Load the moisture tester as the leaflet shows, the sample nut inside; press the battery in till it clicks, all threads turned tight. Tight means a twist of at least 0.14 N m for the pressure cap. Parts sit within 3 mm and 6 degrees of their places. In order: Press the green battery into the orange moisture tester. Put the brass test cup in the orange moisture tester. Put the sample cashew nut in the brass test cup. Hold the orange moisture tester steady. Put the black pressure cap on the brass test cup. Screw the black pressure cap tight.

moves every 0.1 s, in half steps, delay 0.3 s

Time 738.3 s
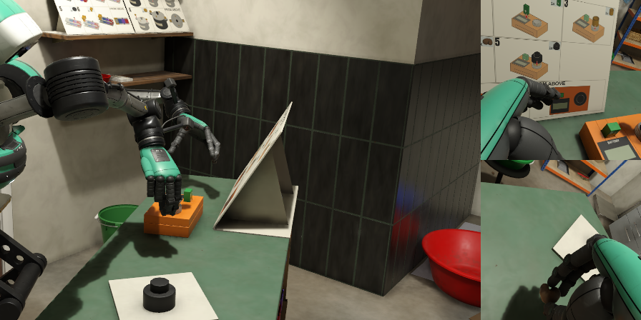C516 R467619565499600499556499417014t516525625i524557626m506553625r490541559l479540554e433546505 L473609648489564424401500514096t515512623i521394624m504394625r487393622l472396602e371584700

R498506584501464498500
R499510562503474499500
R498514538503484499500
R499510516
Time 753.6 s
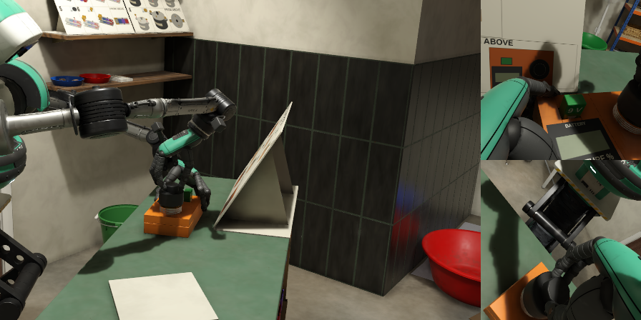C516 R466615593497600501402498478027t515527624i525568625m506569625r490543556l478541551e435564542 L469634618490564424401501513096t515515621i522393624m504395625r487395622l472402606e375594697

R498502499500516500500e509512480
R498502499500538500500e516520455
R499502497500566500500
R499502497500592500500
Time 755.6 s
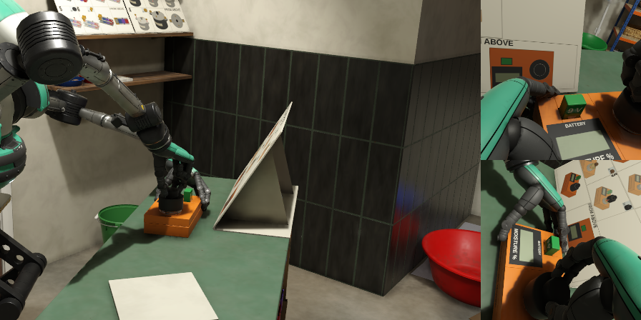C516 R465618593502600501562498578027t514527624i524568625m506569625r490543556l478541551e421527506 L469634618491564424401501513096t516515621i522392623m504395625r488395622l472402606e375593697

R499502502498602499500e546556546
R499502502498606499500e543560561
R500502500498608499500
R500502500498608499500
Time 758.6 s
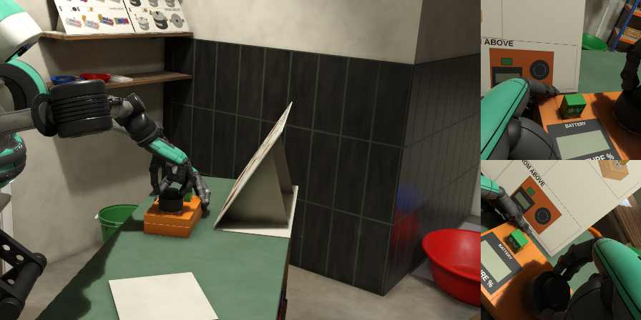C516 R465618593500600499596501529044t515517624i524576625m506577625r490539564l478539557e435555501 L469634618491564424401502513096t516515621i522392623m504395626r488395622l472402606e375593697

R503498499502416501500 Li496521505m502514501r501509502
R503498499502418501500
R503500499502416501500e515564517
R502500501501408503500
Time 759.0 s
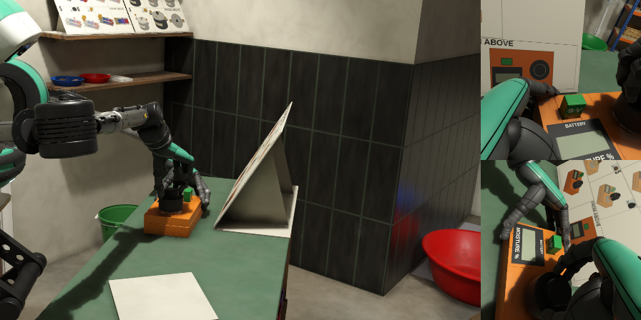C516 R465618593500600499551501586044t515517624i524576625m506577625r491540565l479539559e433561490 L469634618491564424401502513096t516515621i522392623m504395626r488395622l472402606e375593697

R500502500501400503500
R500498500502394501500
R500500500500394500500e520510598
R499498502500394500500e515488612
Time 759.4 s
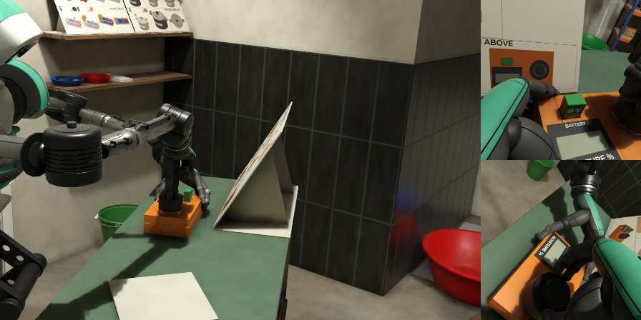C516 R465618593500600499488501599044t515517624i524576625m506577625r491540566l479539559e436573494 L469634618491564424401502513096t516515621i521392623m504395626r488395623l472402606e375594697

R499498502498394499500
R500498500498394499500e495482620
R500500500497398501500
R498498499496416499500e483472592
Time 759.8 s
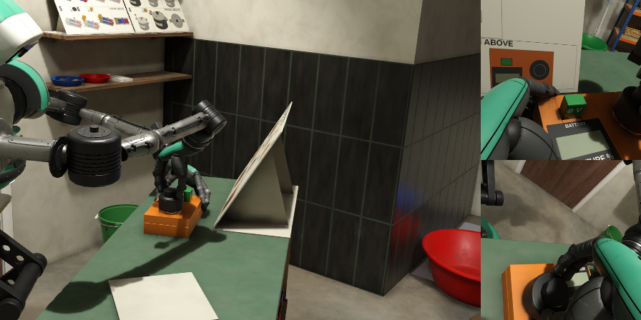C516 R465618593500600501421500561044t515517624i524576625m506577625r491540566l479539559e439576513 L469634618491564424401502513096t516515621i521392623m504395626r488395623l472402606e375594697

R498498499497440498500e485460560
R501496498497468498500
hold
hold
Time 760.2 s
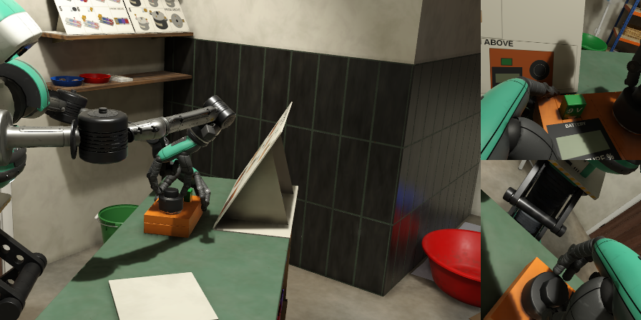C516 R465619593499600501400499492044t515517624i524576625m506577625r491540566l479539559e437572536 L469634618491564424401502513096t516515621i521392623m504395626r488395623l472402606e375593697

R498500499500500500500
hold
Rt500503500i500497500m500497500
R500498500t500505500i500495500m500495500
Rt500505500i500495500m500495500
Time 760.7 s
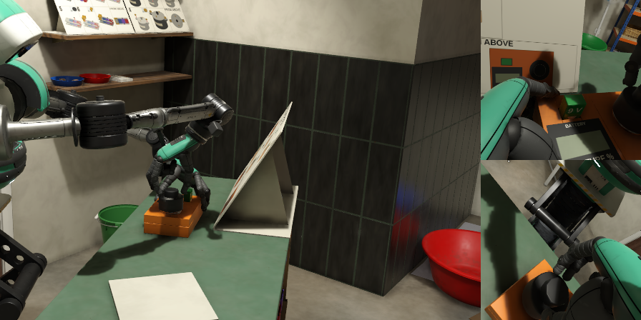C516 R465618593500600500402500478044t515517624i524576625m506577625r491540566l479539559e436569540 L469634618491564424401502513096t516515621i521392623m504395626r488395623l472402606e375594697

Rt500505500i500495500m500495500
Rt500504500i500495500m500495500
Rt500504500i500495500m500495500
Rt500499500i500499500m500494500
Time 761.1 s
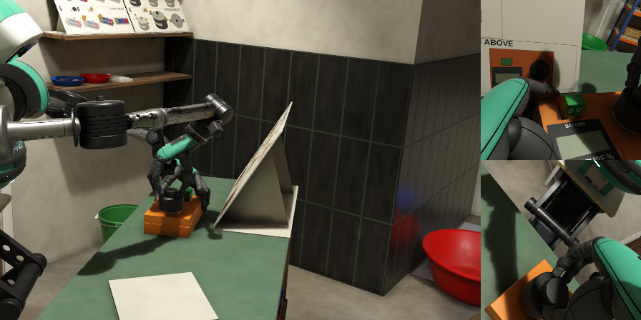C516 R465618593500600500402500478035t515522624i524571625m506572625r491540566l479539559e436569540 L469634618491564424401502513096t516515621i521392623m504395626r488395623l472402606e375594697

Rt500506499i499497499m500497499
Rt501517496i499492498m500493497r499500498l500500498
Rt502528491i498487496m500489494r500500497
R500500500500504500500t502524492m500489495l500500497
R498500499500522500500t502524492i498487496m499488495r500500497
R498498499500546500500t502524492i498486496m499487495r500500497l501501498e511496459
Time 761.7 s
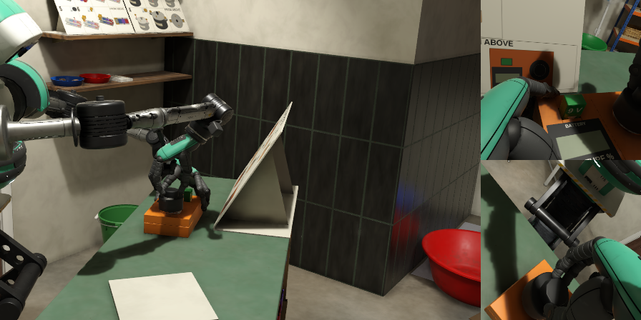C516 R465618593500600500402500478028t515525624i524568625m506568626r490540565l479539558e436569540 L469634618491564424401502513096t516515621i521392623m504395626r488395623l472402606e375594697

R498500499500572500500t503525492l501501498
R498500499501594498500t503526492r500500497l500501498e517496398
R498500499503604499500t503528491i498485496m500486495l500500498
R498500499502606501500r500501497l500500498e500490384
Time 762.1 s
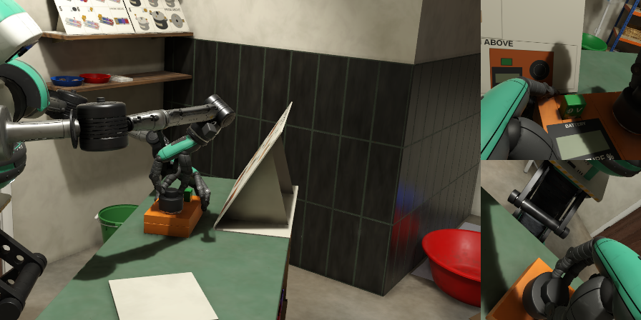C516 R465618593500600499400500503027t515525624i524568625m506567625r490540561l479540555e437569535 L469634618491564424401502513096t516515621i521392623m504395626r488395623l472402606e375593697

R498500499502606501500i498486496l500501498
R498500499502606501500e480470399
R498500499503606499500t504529490r499501498l500501499
R498500499501604498500e467436434
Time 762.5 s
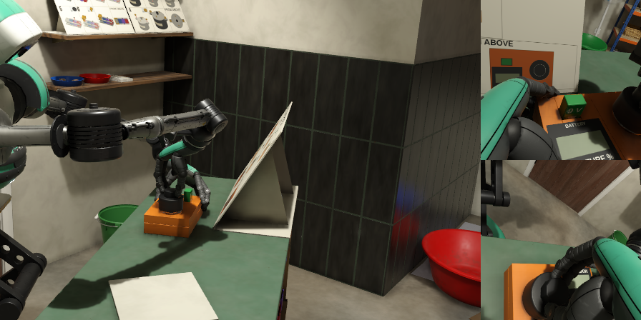C516 R465618593500600499431501572027t514525624i524567625m507567625r491541558l479540553e439567512 L469634618491564424401502513096t516515621i521392623m504395626r488395623l472402606e375593697

R497500498501594498500
R497500498503582499500r500502499l500500499e467410492
R497500501502574501500e462390527
R497500501500570500500
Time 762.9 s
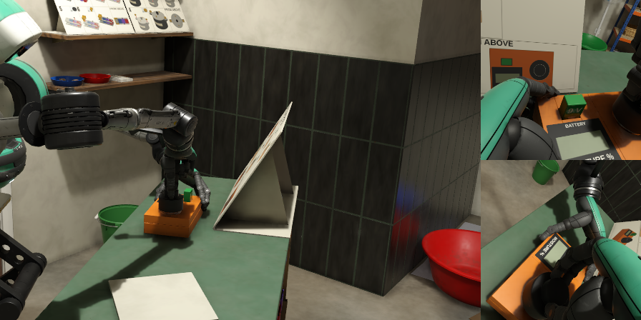C516 R466618593500600499502501600027t514525624i524567625m507567625r490542556l478542552e434558495 L469634618491564424401502513096t516515621i521392623m504395626r488395623l472402606e375593697

R497500501498570499500t506528490
R497500498497570501500e451410583
R497500498497572501500e475458558
R497500498498574499500e503498531
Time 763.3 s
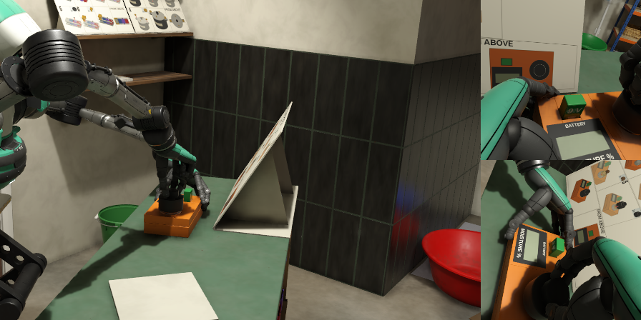C516 R465619593500600501555500584027t513525624i524567625m507567625r490543556l478542551e426536499 L469634618491564424401502513096t516515621i521392623m504395626r488395623l472402606e375594697

R497500498497580498500e524526521
R498500499497592498500e540546530
R497500501498602499500e548562540
R500500500497604501500e539558560
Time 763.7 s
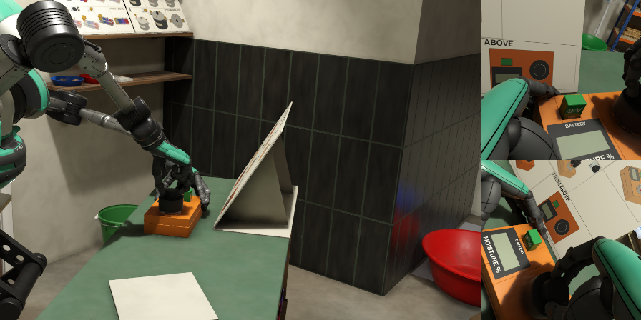C516 R465619593500600501591500542027t515526624i525568625m507568625r490543556l478542551e421525511 L469634618491564424401502513096t516515621i521392623m504395626r488395623l472402606e375593697

R500500500497606501500
R500500500497606501500
R499500502497606501500e519562571
R499500502498606499500e532596553
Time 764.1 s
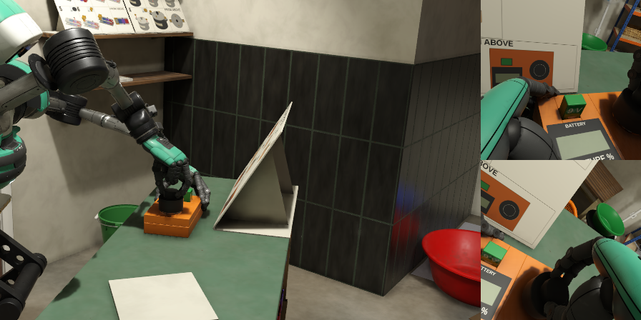C516 R465619593500600501595500469027t516526624i525567625m507567625r490543556l478542551e429536520 L469634618491564424401502513096t516515621i521392623m504395626r488395623l472402606e375594697

R500500500498598499500t505528491i497485496e527606538
R500500500499578502500 Li497522505m502513501r502508502
R500500500499552502500
R498500499498524499500
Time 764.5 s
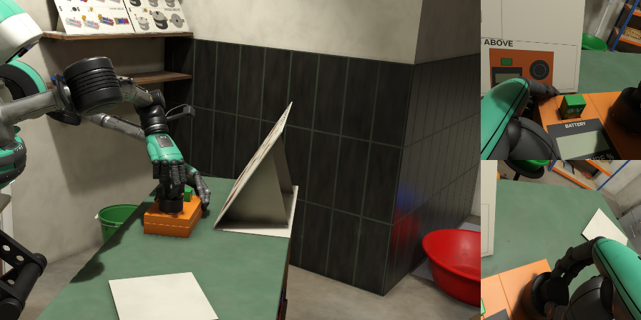C516 R465619593501600501544500410027t515526624i525567625m507567625r490543556l478542551e433550534 L469634618491564424401502513096t516515621i521392623m504395626r488395623l472402606e375594697

hold
hold
hold
hold
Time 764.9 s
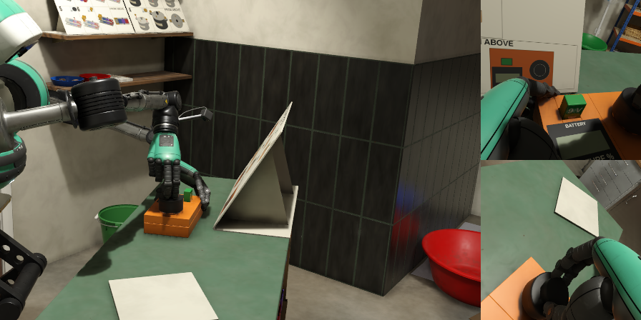C516 R465619593501600500513500401027t516525624i524567626m507567625r490543556l478542551e435559540 L469634618491564424401502513096t516515621i521392624m504395626r488395623l472402606e375593697

R500500500500502500500t502518495i499491497m499492497
Rt500503500i500498500m500498500
R500498500t500499500i500501500m500501500
R500498500502496501500t500499500i500502500m501501500
R500500500500476500500t500499500i500502500m500502500
R498502499500454500500t500498500i500502500m500502500e510508471
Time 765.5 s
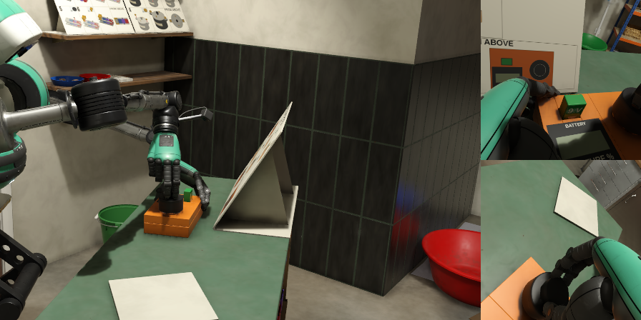C516 R465619593501600500513499401028t516524624i524568625m506567625r490543556l478542551e435559540 L469634618491564424401502513096t516515621i521393624m504395626r488395623l472402606e375593697

R498500499500428500500t500493500i499506500m500507500r500498502l500499502e510492454
R500500500500406500500i499506500m500508500r500499504l500499503e500450444
R498498499500396500500t499496500m500506500r500498507l501498506
R497498498499394502500m500501500l500500504
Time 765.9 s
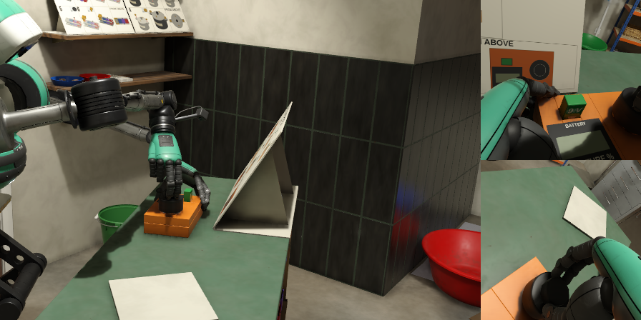C516 R465619593500600500530500405033t516522625i524570626m506570626r490543556l478542551e436560537 L469634618491564424401502513096t516515621i521393624m504395626r488395623l472402606e375593697

R498498499502394501500r500499503l500500502
R498498499502396501500r500500502l500500502
R498500499502396501500r500500502
R498500499502396501500t500501500e488514407
